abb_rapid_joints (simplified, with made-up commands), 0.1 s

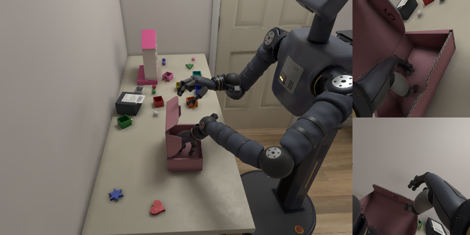R joints 23 14 -43 129 -31 -63 55, 537 -26 269, 79 24 -56, 59 -8 80, 44, tips 15 17 124, 24 76 125, 6 76 125, -10 39 65, -22 38 59. L joints 68 30 -93 96 45 -48 38, 544 23 17, 4 3 -100, -75 66 0, 34, tips 13 -20 123, 23 -70 124, 6 -67 124, -10 -43 56, -22 -41 51. Torso joints 710. Base. Camera 699 831 849, -11 -78 -62, -99 16 -2
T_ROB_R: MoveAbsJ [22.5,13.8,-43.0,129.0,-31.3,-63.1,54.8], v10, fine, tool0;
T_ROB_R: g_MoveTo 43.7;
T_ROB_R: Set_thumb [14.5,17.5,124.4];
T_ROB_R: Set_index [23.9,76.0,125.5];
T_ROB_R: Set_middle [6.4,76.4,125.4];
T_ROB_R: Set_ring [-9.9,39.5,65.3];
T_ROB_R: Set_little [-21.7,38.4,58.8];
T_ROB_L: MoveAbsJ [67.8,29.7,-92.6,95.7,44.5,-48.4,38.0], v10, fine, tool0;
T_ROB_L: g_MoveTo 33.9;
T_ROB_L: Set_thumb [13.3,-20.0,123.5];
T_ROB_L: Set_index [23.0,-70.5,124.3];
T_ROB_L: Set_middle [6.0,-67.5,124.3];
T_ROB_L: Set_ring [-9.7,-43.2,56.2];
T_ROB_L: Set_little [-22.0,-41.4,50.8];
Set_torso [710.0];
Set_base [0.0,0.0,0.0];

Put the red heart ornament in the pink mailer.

T_ROB_R: MoveAbsJ [24.2,12.6,-42.3,130.3,-27.2,-68.0,52.1], v100, fine, tool0;
T_ROB_R: g_MoveTo 50.3;
T_ROB_R: Set_thumb [14.6,14.0,124.4];
T_ROB_R: Set_index [23.9,79.6,125.4];
T_ROB_R: Set_middle [6.4,79.0,125.3];
T_ROB_R: Set_ring [-10.0,40.4,66.1];
T_ROB_R: Set_little [-20.6,39.4,59.6];
T_ROB_L: MoveAbsJ [66.1,29.3,-93.4,93.9,43.2,-46.8,37.9], v150, fine, tool0;
T_ROB_L: g_MoveTo 19.4;
T_ROB_L: Set_thumb [15.4,-31.1,122.4];
T_ROB_L: Set_index [23.1,-67.6,124.3];
T_ROB_L: Set_middle [6.0,-67.4,124.3];
T_ROB_L: Set_ring [-9.8,-43.3,56.2];
T_ROB_L: Set_little [-21.8,-41.5,50.7];
Set_torso [708.8];
